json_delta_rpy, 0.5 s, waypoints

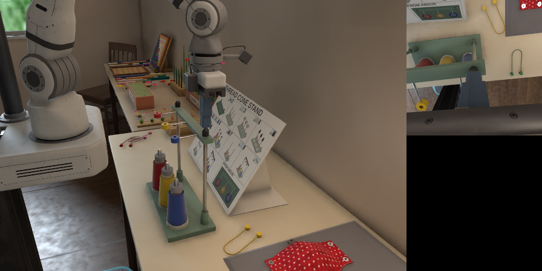R 389 -262 305, 0 0 -100, 0 -100 0, 0. Base. Camera 156 -894 576, 31 86 -41, 94 -34 1

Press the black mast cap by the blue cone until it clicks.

{"arm": {"position": {"x": 0.0, "y": 0.0, "z": -12.0}, "rotation": {"roll": 0.0, "pitch": 0.1, "yaw": 0.0}}, "base": {"forward": 0.1, "left": 0.0, "turn_left": 0.0}}
